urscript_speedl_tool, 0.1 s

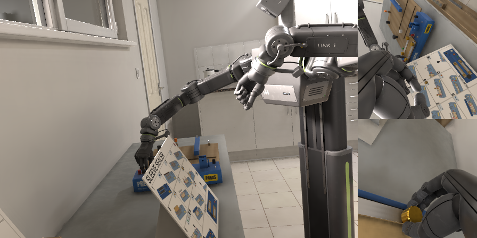R -184 448 1343, 0 100 3, -40 2 -91, 17, tips 12 23 104, 20 52 105, 6 53 105, -8 36 47, -18 35 43. L 163 167 918, -53 82 -22, 9 -21 -97, 0, tips 15 -31 91, 16 -48 92, 6 -37 62, -8 -34 56, -18 -33 50. Base. Camera 535, -2 18 98, 99 13 0

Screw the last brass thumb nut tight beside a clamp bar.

speedl(in_tool([0.002, 0.004, -0.009, -0.01, 0.05, 2.07]), a=5) # right
rq_move(247) # right
set_thumb([0.000, 0.000, 0.000]) # right
set_index([0.000, 0.000, 0.000]) # right
set_middle([0.000, 0.000, 0.000]) # right
set_ring([0.000, 0.000, 0.000]) # right
set_little([0.000, 0.000, 0.000]) # right
speedl(in_tool([0.000, 0.000, 0.000, 0.00, 0.00, 0.00]), a=5) # left
rq_move(255) # left
set_thumb([0.000, 0.000, 0.000]) # left
set_index([0.000, 0.000, 0.000]) # left
set_middle([0.000, 0.000, 0.000]) # left
set_ring([0.000, 0.000, 0.000]) # left
set_little([0.000, 0.000, 0.000]) # left
set_base([0.000, 0.000, 0.00])
